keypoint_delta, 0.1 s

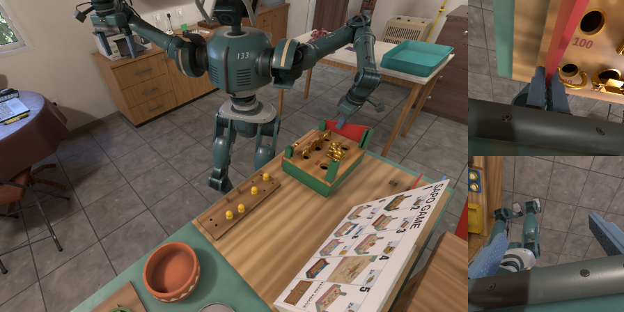R -418 268 855, 0 100 0, -92 0 39, 110. L 385 567 765, -14 98 15, -74 0 -68, 5. Base. Camera 712, -4 68 73, 100 7 0

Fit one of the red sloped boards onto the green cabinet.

R500500500 L500513500504499503497499496 B500500500
